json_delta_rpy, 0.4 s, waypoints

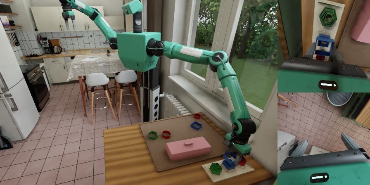R 397 -419 709, 0 0 -100, 0 100 0, 110. L 286 862 96, -1 0 -100, -57 -82 1, 51. Base. Camera 996 850 757, -66 -60 -45, -66 75 -2

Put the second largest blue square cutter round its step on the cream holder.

{"right": {"position": {"x": 0.0, "y": 0.1, "z": 0.0}}, "left": {"position": {"x": -1.3, "y": 1.5, "z": -12.0}, "grip": 0.41}, "base": {"forward": 0.0, "left": 0.3, "turn_left": 0.0}}
